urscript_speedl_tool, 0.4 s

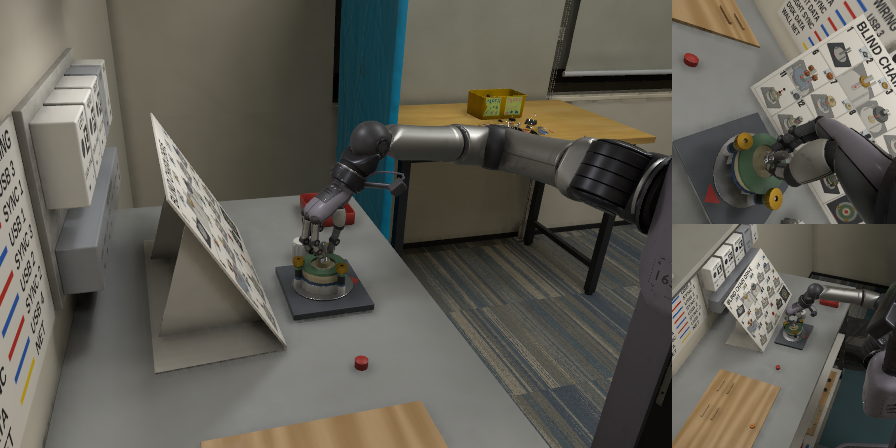R -5 462 854, 0 100 0, -84 0 -54, 11, tips 13 27 104, 20 50 105, 5 51 105, -8 34 53. Base. Camera 546, 2 43 90, 100 -4 0

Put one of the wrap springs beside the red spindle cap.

speedl(in_tool([0.001, 0.000, -0.025, 0.00, 0.00, 0.00]), a=5)
rq_move(255)
set_thumb([0.000, 0.000, 0.000])
set_index([0.000, 0.000, 0.000])
set_middle([0.000, -0.002, -0.001])
set_ring([0.000, 0.000, -0.007])
set_base([0.000, 0.000, 0.000])
